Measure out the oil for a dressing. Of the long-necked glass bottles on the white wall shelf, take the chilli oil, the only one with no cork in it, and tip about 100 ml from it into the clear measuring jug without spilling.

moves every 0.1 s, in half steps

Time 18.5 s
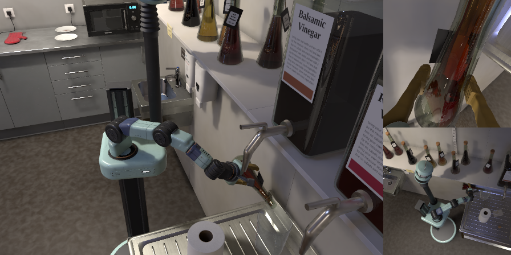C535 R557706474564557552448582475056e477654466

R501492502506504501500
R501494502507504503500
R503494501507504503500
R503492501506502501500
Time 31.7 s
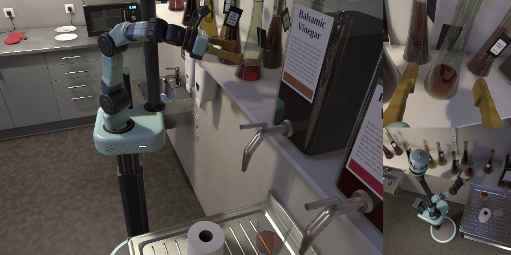C535 R530580464596528507508500400092e436583488

R456494496
R472496498
R486498500
hold
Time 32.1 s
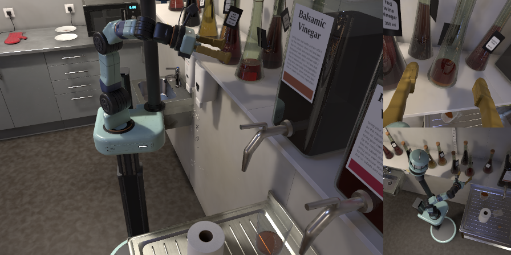C535 R523579464596528507508500400092e432582490

hold
hold
hold
hold
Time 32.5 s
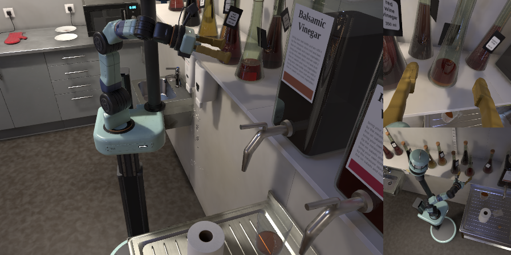C535 R523579464596528508508500400092e432582490

R499500498
hold
hold
R500500500
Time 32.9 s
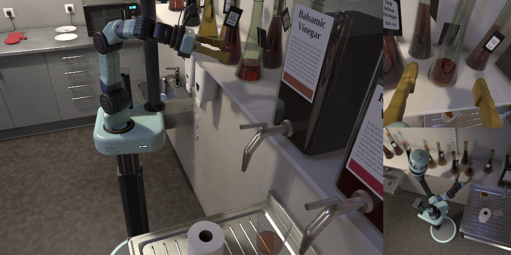C535 R523579464596528508508500400092e432582490

hold
R500500500
hold
hold
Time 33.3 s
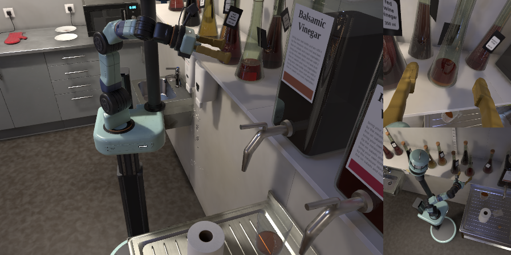C535 R523579464596528508508500400092e432582490

hold
hold
hold
hold
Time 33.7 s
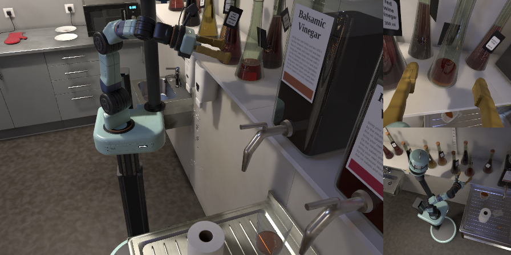C535 R523579464596528508508500400092e432582490

hold
hold
hold
hold
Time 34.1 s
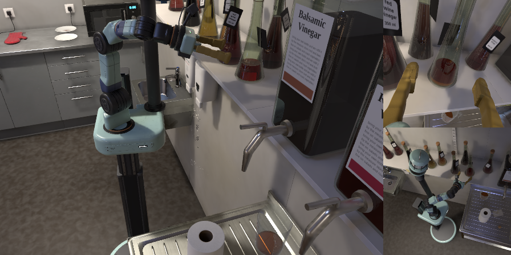C535 R523579464596528508508500400092e432582490

hold
hold
hold
hold
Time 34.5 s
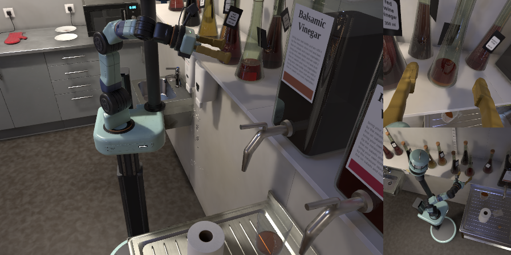C535 R523579464596528508508500400092e432582490

done
